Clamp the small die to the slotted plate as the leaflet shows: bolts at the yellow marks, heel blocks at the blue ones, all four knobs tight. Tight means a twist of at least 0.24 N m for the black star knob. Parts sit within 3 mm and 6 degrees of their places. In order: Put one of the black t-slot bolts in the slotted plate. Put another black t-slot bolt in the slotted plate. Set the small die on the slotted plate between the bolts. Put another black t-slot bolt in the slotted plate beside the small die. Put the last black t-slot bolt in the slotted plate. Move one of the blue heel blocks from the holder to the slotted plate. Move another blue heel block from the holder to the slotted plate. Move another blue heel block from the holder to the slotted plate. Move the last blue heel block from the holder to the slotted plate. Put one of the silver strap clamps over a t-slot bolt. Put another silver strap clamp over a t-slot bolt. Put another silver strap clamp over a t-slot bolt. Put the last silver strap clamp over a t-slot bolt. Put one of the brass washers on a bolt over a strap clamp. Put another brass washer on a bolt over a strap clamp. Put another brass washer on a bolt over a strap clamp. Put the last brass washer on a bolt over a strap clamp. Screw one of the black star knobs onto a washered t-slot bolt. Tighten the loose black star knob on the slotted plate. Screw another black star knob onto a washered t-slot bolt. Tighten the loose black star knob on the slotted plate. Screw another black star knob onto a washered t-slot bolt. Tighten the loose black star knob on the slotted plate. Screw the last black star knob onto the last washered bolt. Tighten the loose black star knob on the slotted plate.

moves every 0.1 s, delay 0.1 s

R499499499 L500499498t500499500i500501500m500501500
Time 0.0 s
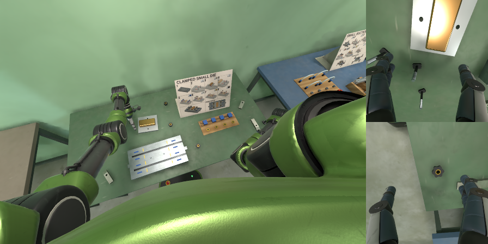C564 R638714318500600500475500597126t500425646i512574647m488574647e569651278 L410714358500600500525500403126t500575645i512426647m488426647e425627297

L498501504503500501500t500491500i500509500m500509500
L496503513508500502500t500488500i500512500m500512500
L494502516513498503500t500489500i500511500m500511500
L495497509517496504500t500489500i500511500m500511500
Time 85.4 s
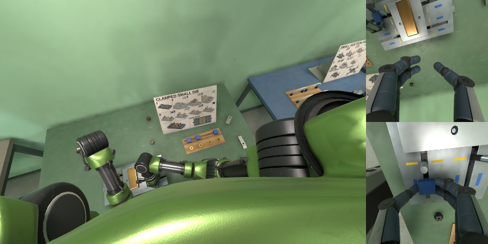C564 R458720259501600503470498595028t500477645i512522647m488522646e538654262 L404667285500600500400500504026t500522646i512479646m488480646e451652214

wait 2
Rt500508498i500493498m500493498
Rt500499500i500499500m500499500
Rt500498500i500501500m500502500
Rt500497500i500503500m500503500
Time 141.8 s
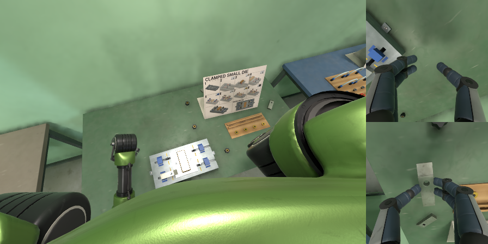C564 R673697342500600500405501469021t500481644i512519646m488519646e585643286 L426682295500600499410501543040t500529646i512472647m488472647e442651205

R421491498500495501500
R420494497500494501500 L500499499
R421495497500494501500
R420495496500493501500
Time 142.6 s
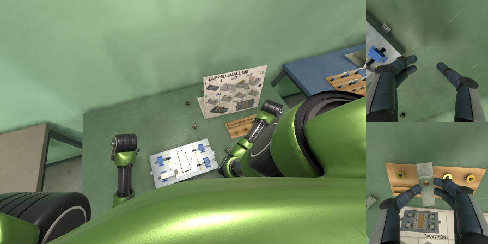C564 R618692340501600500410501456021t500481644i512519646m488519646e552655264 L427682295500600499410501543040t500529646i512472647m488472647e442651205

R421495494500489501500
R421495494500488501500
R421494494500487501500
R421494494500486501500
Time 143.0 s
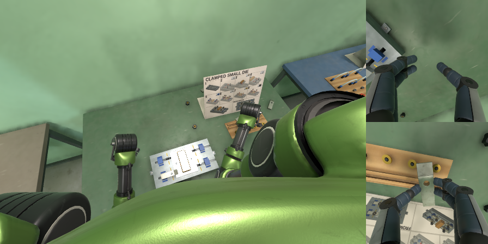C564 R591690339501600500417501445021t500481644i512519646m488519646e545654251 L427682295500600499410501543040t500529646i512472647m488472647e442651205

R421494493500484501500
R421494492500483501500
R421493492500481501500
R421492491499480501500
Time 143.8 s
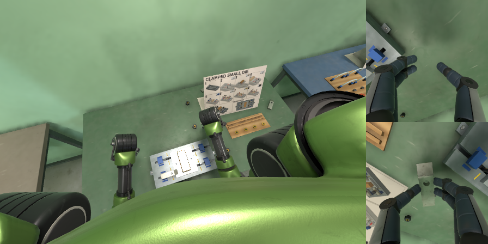C564 R535685334501600500447501415021t500481644i512519646m488519646e557653242 L427682295500600499410501543040t500529646i512472647m488472647e442651205

R424492475500478501500
R427491469499477501500
R430491463499477501500
R434490456499477501500
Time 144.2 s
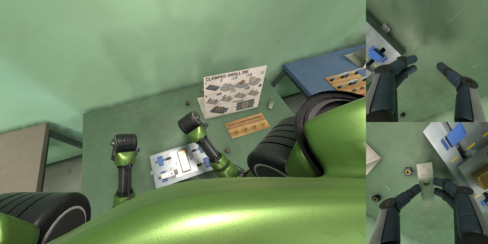C564 R509682326502600501472501404021t500481644i512519646m488519646e560653249 L427682295500600499410501543040t500529646i512472647m488472647e442651205

R439491450499477501500
R446491443499476501500
R453492437499476501500
R461497434499476501500
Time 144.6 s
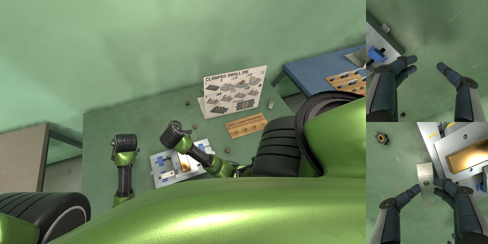C564 R487679309502600501499501400021t500481644i512519646m488519646e559654256 L427682295500600499410501543040t500529646i512472647m488472647e442651205

R468503437499478501500
R478512452499484501500
R487518470499490501500
R494516487
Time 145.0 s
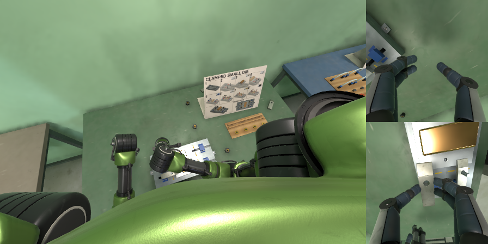C564 R475680288501600501525501403021t500481644i512519646m488519646e559654259 L427682295501600499410501543040t500529646i512472647m488472647e443651206

R498509495
hold
hold
hold
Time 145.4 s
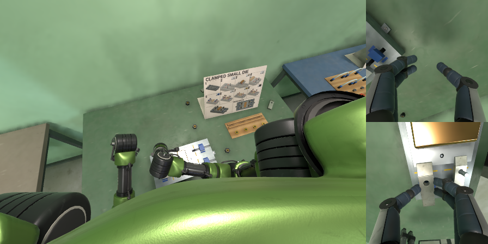C564 R474684285501600500529500404021t500481644i512519646m488519646e560654259 L427682295501600499410501543040t500529646i512472647m488472647e442651205

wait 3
R501500500
hold
hold
Rt500528487
hold
hold
R501500501498500500500
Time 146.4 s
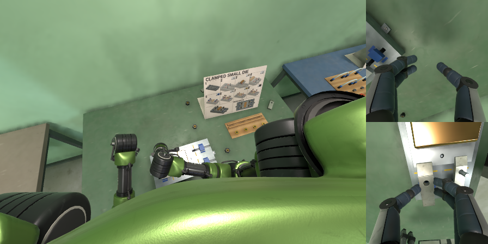C564 R474684285500600500529500404021t500480644i512519646m488519646e561654260 L427682295501600499410501543040t500529646i512472647m488472647e442651205

R501501503496500500500
R501502503
R500504501
R500505500
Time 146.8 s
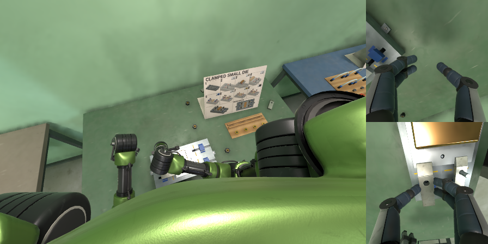C564 R474685286501600497529497404021t500480644i512519646m488519646e560654259 L427682295501600499410501543040t500529646i512472647m488472647e442651205

R500507499
R501508499
R501511499
R501515500
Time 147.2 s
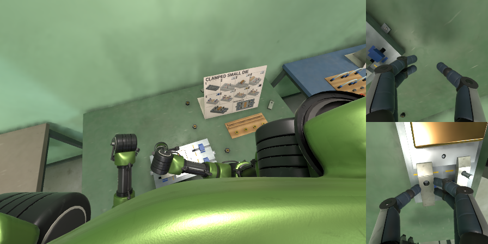C564 R474688286501600497529497404021t500480644i512519646m488519646e561654259 L427682295501600499410501543040t500529646i512472647m488472647e443651205

R500518500
R501518499
R500514499
R501508499
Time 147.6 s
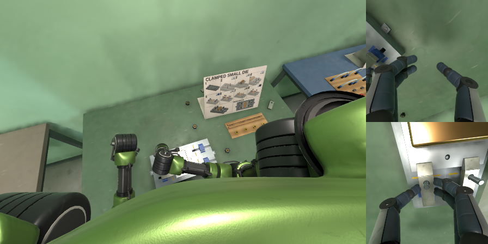C564 R474695286501600497529496404021t500480644i512519646m488519646e562654259 L427682295501600499410501543040t500529646i512472647m488472647e442651205

hold
hold
hold
R500500500t500521492i500480492m500480492
Rt500507498i500493498m500493498
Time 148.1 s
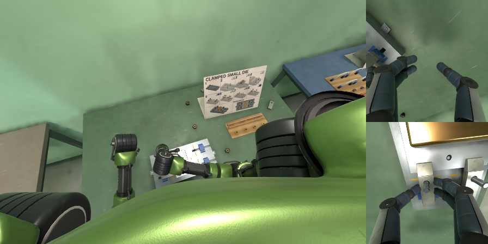C564 R474696286500600497529497404021t500480644i512519646m488519646e563654259 L427682295501600499410501543040t500529646i512472647m488472647e442651205

Rt500499500i500501500m500501500
Rt500498500i500502500m500502500
Rt500497500i500503500m500503500
Rt500497500i500504500m500504500
Rt500493500i500507500m500507500
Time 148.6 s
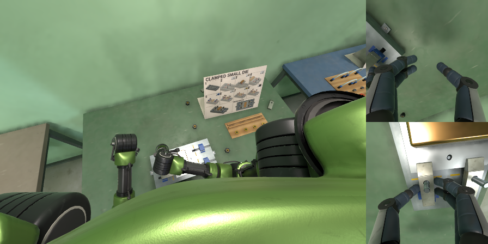C564 R474696286500600497529497404028t500477645i512522647m488522646e563654259 L427682295501600500410501543040t500529646i512472647m488472647e442651206

R501499499t500495500
Rm500504500
Rt500499501
hold
